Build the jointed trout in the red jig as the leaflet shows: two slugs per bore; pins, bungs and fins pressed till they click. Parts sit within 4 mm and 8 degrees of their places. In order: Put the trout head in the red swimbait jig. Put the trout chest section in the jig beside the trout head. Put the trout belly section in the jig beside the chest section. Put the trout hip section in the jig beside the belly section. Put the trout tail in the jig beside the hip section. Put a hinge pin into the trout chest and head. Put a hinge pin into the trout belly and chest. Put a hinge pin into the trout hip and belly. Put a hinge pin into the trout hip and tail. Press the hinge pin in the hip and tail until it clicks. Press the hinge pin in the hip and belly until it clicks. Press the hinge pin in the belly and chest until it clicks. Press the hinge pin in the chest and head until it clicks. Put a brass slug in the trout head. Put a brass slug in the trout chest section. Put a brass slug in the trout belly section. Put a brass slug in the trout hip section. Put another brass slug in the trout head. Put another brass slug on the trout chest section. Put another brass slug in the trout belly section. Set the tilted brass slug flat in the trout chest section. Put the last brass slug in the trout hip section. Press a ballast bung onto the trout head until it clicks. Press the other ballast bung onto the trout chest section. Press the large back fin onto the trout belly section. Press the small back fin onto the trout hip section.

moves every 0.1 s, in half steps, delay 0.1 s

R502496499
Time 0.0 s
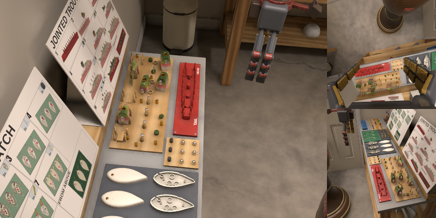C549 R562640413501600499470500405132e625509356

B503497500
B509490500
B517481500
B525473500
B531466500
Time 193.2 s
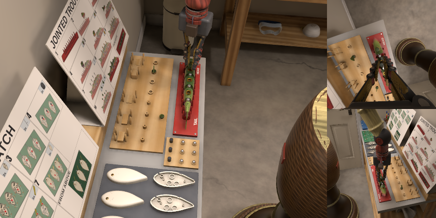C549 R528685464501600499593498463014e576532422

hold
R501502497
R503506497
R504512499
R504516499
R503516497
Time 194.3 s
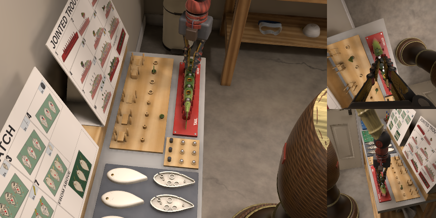C549 R528688464501600499593499463014e574534424

hold
R503510497
R503506497
R503498497
R503492497
R503490497
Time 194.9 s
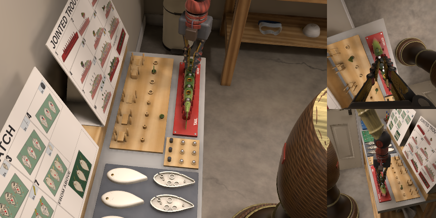C549 R528688464502600499593498463014e574534423

R503488497
hold
hold
hold
R502498499
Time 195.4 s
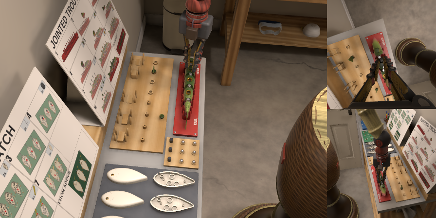C549 R529687464501600499593498463014e575533423

R502500499
R501502497
R501502497
hold
hold
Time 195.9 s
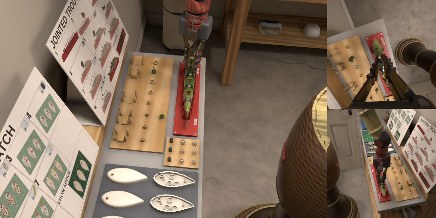C549 R529688464501600499593498463014e575534424

hold
R503500497500500500510
R503500497500500500508
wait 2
R501498497
hold
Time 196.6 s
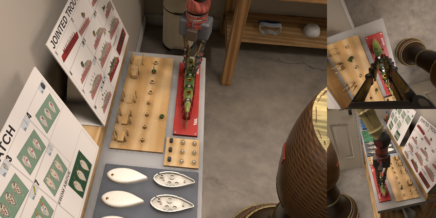C549 R529689464501600499593498463022e574534424

R501488497
R499478498
R488470502501496502500
R471468508501492502500
R451480517500488500500
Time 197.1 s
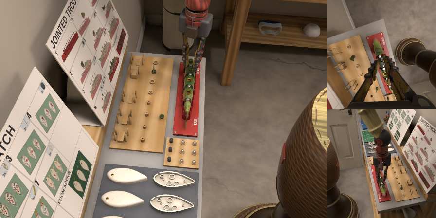C549 R527684465501600499594499465022e575532422

R430500525500484500500
R417518529500480500500
R413526531500478500500
R423530527501480502500
R440530521501484502500
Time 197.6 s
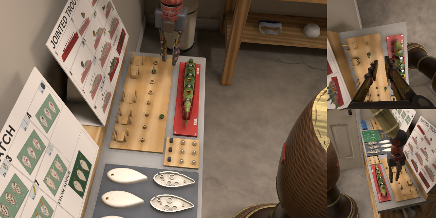C549 R506688473502600499598498482022e563545428

R460526512501490502500
R479518505501494504500
R492512501
R497506499
hold
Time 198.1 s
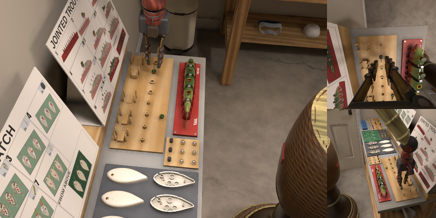C549 R498694476501600499599499489022e558551430

hold
hold
hold
R502504499502498499492
R502512499
R502524499
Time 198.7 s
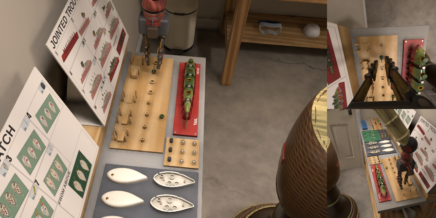C549 R498696476501600500599499489022e557553430

R502528499
R501526497
R501518497
R501510497
R502502499
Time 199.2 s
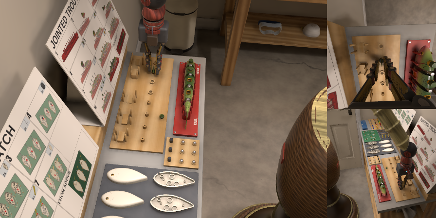C549 R498703476501600500599499489014e555557432

hold
R501498497500498500500
hold
R501496497
hold
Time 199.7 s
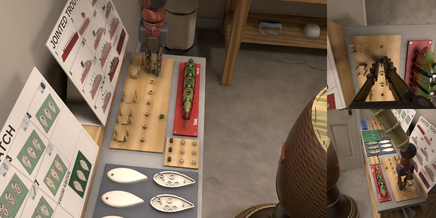C549 R498704476501600500600499490014e555558432

hold
hold
R501496497500500500486
hold
hold
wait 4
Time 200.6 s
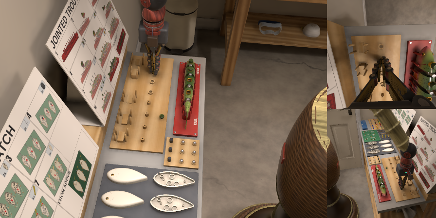C549 R498703476501600499600499490002e555558432

hold
hold
hold
R501494497
R501486497
R505476496
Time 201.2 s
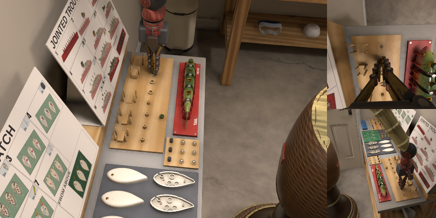C549 R498703476501600499600499490002e555557432

R508470493
R519462483
R535450466
R548440455500502500500
R563440444
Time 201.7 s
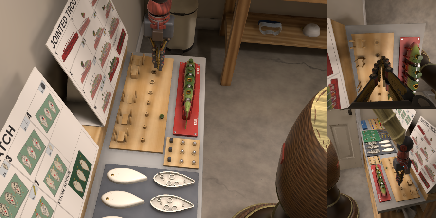C549 R504692470500600500599500490002e562545426

R569444437
R572452434
R568468435
R562486442
R547502458
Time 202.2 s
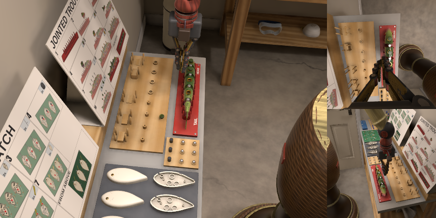C549 R522682453500600500599500489002e575529415

R529510475
R516512486497502499500
R506508494
hold
R502498499
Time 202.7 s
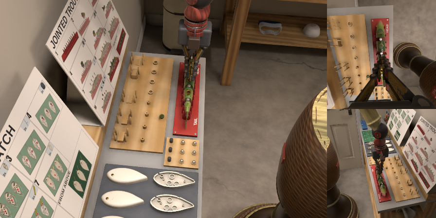C549 R526685450501600499599499489002e575529415

hold
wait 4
R502500499
R504506499
R504512499
R502514499
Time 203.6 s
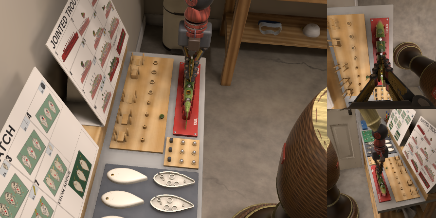C549 R526686450501600499599499489002e574530415

R502514499
R501514497
R504514499
R504516499
hold
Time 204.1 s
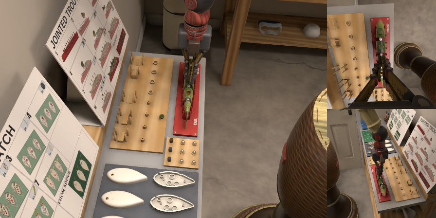C549 R526688450501600499599499489001e573532416

hold
hold
R504512499
R504506499
R506498498
R506492498
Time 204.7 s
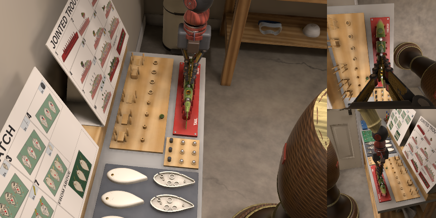C549 R526688450501600499599499489002e573532416

R504490499
R503488497
hold
hold
hold
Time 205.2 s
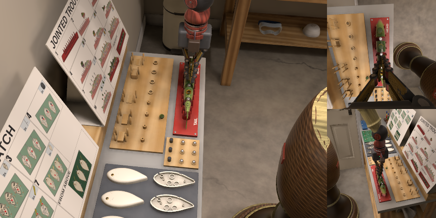C549 R527687450501600499599499489002e574531415

R502498499
R502500499
R501502497
R501502497
hold
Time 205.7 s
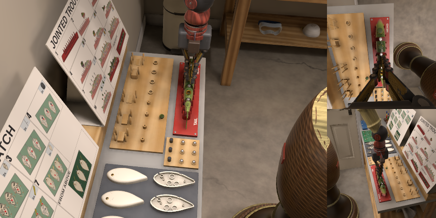C549 R526688450501600499599499489002e574531416

hold
hold
hold
R502498499502500499511
hold
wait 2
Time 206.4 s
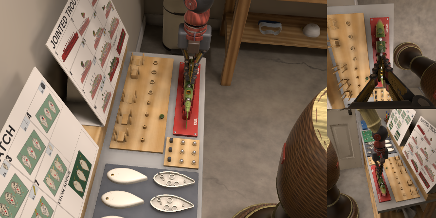C549 R526688450501600499599499489002e574531416

hold
hold
hold
hold
R502496499
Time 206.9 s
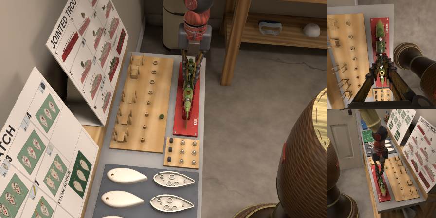C549 R526688450501600500599499489017e574531416

R502484499
R501470496
R490456484500508500500
R476456468500518500500
R459478449500530500500
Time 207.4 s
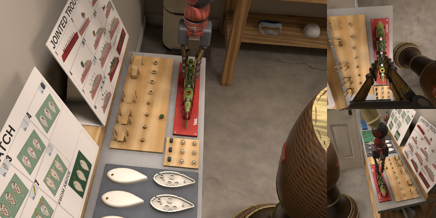C549 R525681448501600500599499484017e576527411

R445506435500538500500
R439534428500542500500
R439552428500544500500
R448558436499538503500
R458552447499532503500
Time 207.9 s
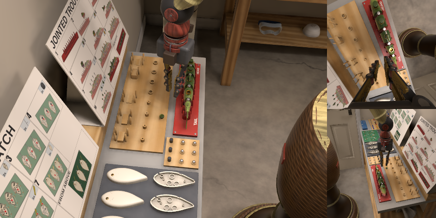C549 R509688431502600500586498450017e563535404

R475540464499522503500
R487528481499512503500
R495514493499506503500
R502508499
hold
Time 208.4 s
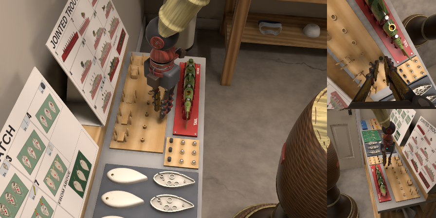C549 R503697424502600500578499438017e557540403

hold
hold
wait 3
R503498503
hold
hold
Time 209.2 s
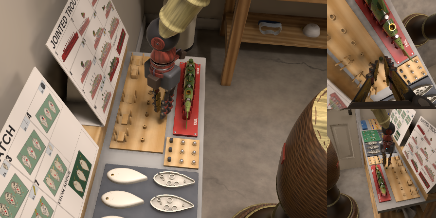C549 R503698424501600500578499438017e557540403

hold
R501504502
R501512502
R501520502
R501522502500502500500
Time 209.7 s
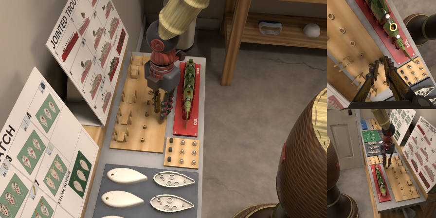C549 R503701424501600500578499438017e555542404

R503516501
R503506501
hold
hold
hold
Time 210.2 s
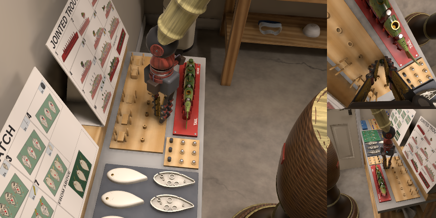C549 R503703424501600500578499437017e554544404

hold
R502496499500500500483
hold
hold
R503498501
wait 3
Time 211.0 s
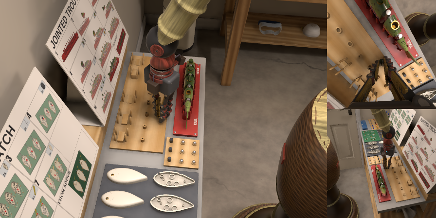C549 R503703424502600500578499437012e554544404

hold
hold
hold
R504490501501498502500
R508478504501496502500
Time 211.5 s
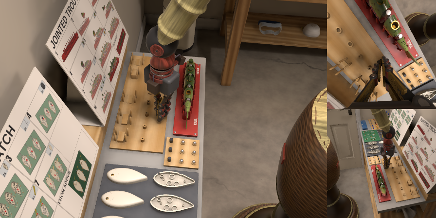C549 R503703424501600500578499437002e554544404

R519458510500488500500
R533442520499476498500
R549434529499464498500
R565432539500454500500
R569444544500450500500
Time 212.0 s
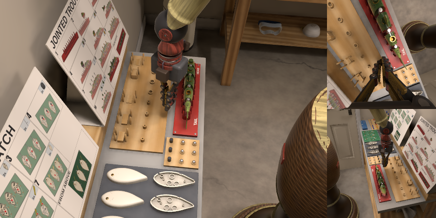C549 R511690429501600500590499456002e567532405

R563464541499452498500
R549486531501462497500
R532504518501474497500
R518510509501486497500
R508508504
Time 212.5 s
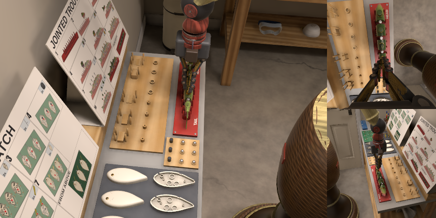C549 R524685437501600500599499488002e574528408

hold
hold
hold
hold
hold
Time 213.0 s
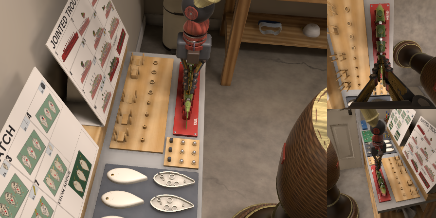C549 R525686438501600500599499490002e574529408

R502498499
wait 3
R502502499
R501506497
R503512497
R503516497
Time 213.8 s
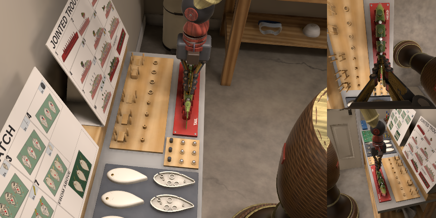C549 R525687437501600500599499490002e573530409

R502516499
R502512499
R504514499
R502518499
hold
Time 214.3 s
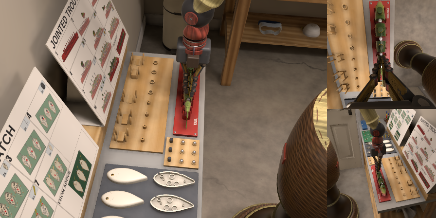C549 R525689437501600500599499490002e571531409

hold
hold
R505518496511500500500
R504518494517500500500
R506518498504500499500
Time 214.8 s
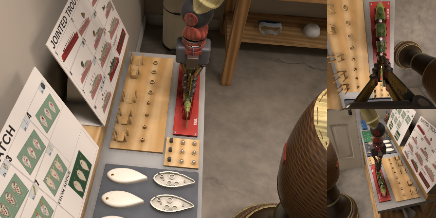C549 R525689437501600503599499490002e571531408

R505518502485500499500
R506518506475500502500
R508516504476500504500
R506516500494500502500
R505516496513500500500
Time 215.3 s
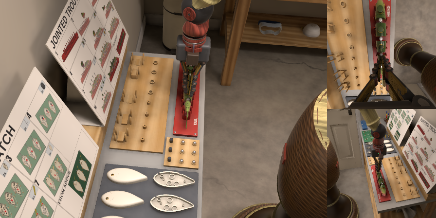C549 R525689438500600493600499490002e571532412

R504516494513500500500
R503516497504500499500
hold
hold
R506510498
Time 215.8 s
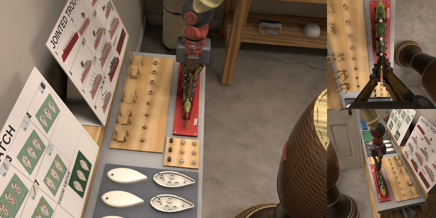C549 R525690437501600500600499490002e571531410

R506506498
R504498499
R504492499
R504490499
R504488499
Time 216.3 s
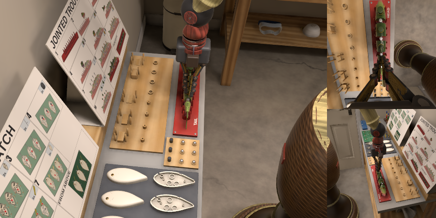C549 R525689437501600499600499490002e572530409

R504490499
hold
hold
R501498497
R501500497
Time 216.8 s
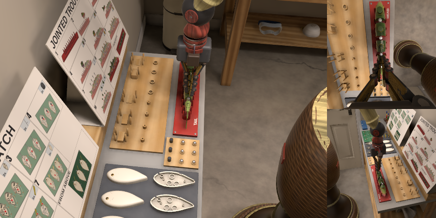C549 R525689437501600500600499490002e572530409

R502502499
R502502499
hold
hold
hold
hold
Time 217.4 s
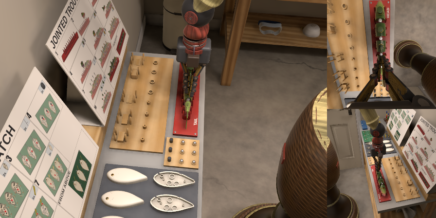C549 R525689437501600500600499490002e572530409

hold
R503500497
hold
hold
R501500497500500500530
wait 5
